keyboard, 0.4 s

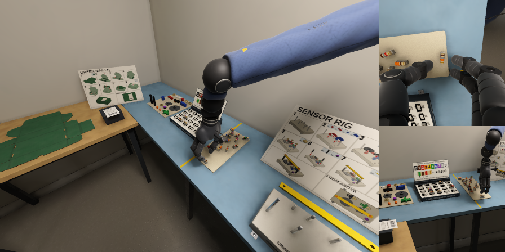R 76 466 388, 0 100 0, -86 0 -51, 35, tips 0 -30 177, 15 28 178, -15 28 178. Camera 540, 0 62 78, 100 0 0

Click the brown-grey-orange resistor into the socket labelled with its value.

> d1 f12 s1
